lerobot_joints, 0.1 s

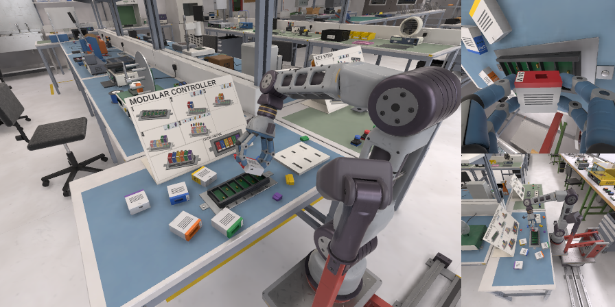R joints 5 -9 115 31 89 90, 609 102 80, -17 53 -83, -22 -84 -49, 51, tips 18 -33 146, 18 34 146, -18 34 146, -18 -33 146. Torso joints 111. Base. Camera 137 492 520, 69 -46 -55, -57 -82 -4
{"j1.pos": 5.0, "j2.pos": -9.0, "j3.pos": 115.2, "j4.pos": 30.6, "j5.pos": 88.6, "j6.pos": 90.4, "grip.pos": 41, "thumb_x.pos": 18.4, "thumb_y.pos": -33.0, "thumb_z.pos": 146.0, "index_x.pos": 18.4, "index_y.pos": 34.4, "index_z.pos": 146.1, "middle_x.pos": -18.4, "middle_y.pos": 34.0, "middle_z.pos": 146.0, "ring_x.pos": -18.4, "ring_y.pos": -33.4, "ring_z.pos": 146.2, "t1.pos": 111.3, "forward.pos": 0.0, "left.pos": 0.0, "turn_left.pos": 0.0}

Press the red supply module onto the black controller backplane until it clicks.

{"j1.pos": 5.3, "j2.pos": -9.1, "j3.pos": 114.2, "j4.pos": 32.6, "j5.pos": 90.3, "j6.pos": 85.0, "grip.pos": 29, "thumb_x.pos": 18.4, "thumb_y.pos": -7.9, "thumb_z.pos": 138.0, "index_x.pos": 18.4, "index_y.pos": -2.6, "index_z.pos": 133.0, "middle_x.pos": -18.4, "middle_y.pos": -3.0, "middle_z.pos": 133.0, "ring_x.pos": -18.4, "ring_y.pos": 2.7, "ring_z.pos": 133.1, "t1.pos": 111.3, "forward.pos": 0.0, "left.pos": 0.0, "turn_left.pos": 0.0}
